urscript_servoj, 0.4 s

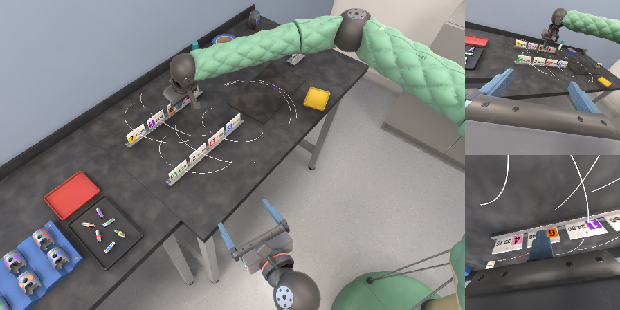R joints 92 52 -98 75 74 -72 61, 976 -524 56, 30 -20 -93, 55 84 0, 0. L joints 60 38 -70 127 23 -37 -128, 691 -96 156, 56 -80 -21, -81 -59 8, 110. Torso joints 561. Camera 675 193 826, 9 -56 -82, -99 -14 -1
servoj([1.5984, 0.9031, -1.7153, 1.3148, 1.2948, -1.2574, 1.0591]) # right
rq_move(255) # right
servoj([1.0480, 0.6692, -1.2250, 2.2151, 0.4046, -0.6530, -2.2404]) # left
rq_move(0) # left
set_torso([0.561])

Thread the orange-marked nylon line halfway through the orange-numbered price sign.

servoj([1.5972, 0.9376, -1.7108, 1.3745, 1.2836, -1.2342, 1.0149]) # right
